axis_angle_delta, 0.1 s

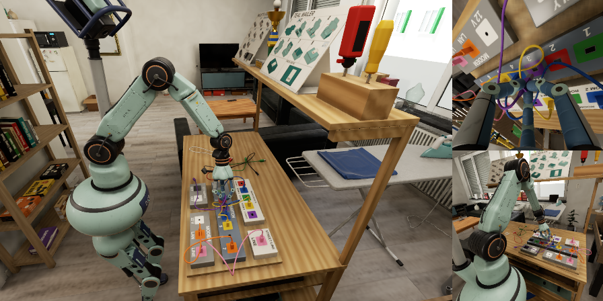R 457 -114 929, 0 -33 -94, 87 47 -16, 6, tips 0 -12 145, 6 4 143, -11 8 145. Base. Camera 351 -819 1580, 14 85 -50, 99 -16 0

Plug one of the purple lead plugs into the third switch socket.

position: 0.0 0.0 0.0; gripper: 0.0; thumb: 0.0 0.6 -0.3; index: -0.1 -0.2 -0.1; middle: 0.7 -0.8 -0.5
base: 0.0 0.0 0.0
